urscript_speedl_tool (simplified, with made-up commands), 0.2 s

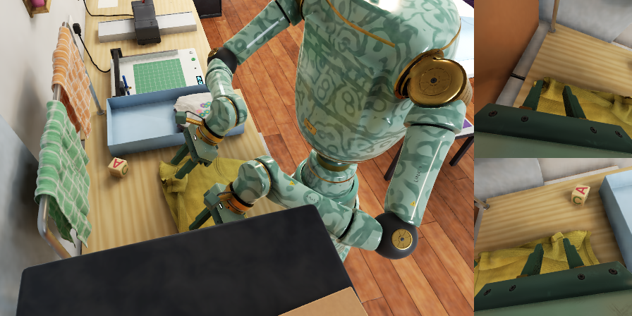R -148 716 569, -64 73 -23, -33 1 94, 40. L -81 720 375, -64 72 -26, -38 0 93, 40. Base. Camera 795, 1 76 64, 100 -1 0

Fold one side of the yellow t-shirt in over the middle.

right: speedl(in_tool([0.008, 0.007, -0.076, 0.00, -0.39, -0.01]), a=5)
right: rq_move(163)
left: speedl(in_tool([0.015, 0.007, -0.070, -0.01, -0.34, -0.01]), a=5)
left: rq_move(162)
set_base([0.000, 0.000, 0.00])
